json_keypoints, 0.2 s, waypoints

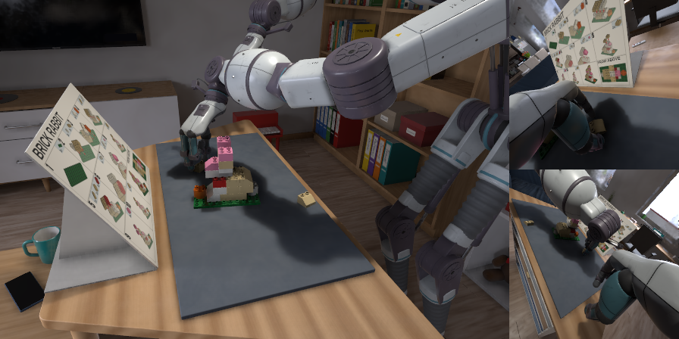R 510 -437 179, 0 0 -100, 85 52 0, 25, tips 21 27 153, 22 89 155, 9 54 92. L 730 -217 38, 2 2 -100, -71 -70 -3, 25, tips 21 -26 153, 22 -89 155, 9 -54 93. Camera 864 662 471, -29 -84 -47, -95 32 1
{"right": {"points": [510.0, -437.2, 299.0, 490.8, -448.6, 179.0, 528.9, -425.2, 179.0], "thumb": [20.9, 26.8, 152.8], "index": [22.0, 89.4, 154.6], "middle": [8.7, 54.4, 92.4]}, "left": {"points": [727.5, -220.1, 158.2, 714.1, -233.0, 37.6, 746.2, -201.2, 39.1], "thumb": [21.3, -26.2, 153.3], "index": [22.2, -89.4, 155.0], "middle": [8.8, -54.1, 93.1]}}

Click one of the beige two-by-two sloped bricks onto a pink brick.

{"right": {"points": [510.0, -436.8, 299.7, 491.1, -448.1, 179.7, 528.8, -424.9, 179.7], "thumb": [21.0, 26.8, 152.8], "index": [21.9, 88.9, 154.5], "middle": [8.6, 55.0, 91.9]}, "left": {"points": [727.5, -220.2, 153.9, 714.3, -233.5, 33.2, 746.5, -201.6, 34.7], "thumb": [21.4, -26.4, 153.3], "index": [22.3, -89.3, 155.0]}}
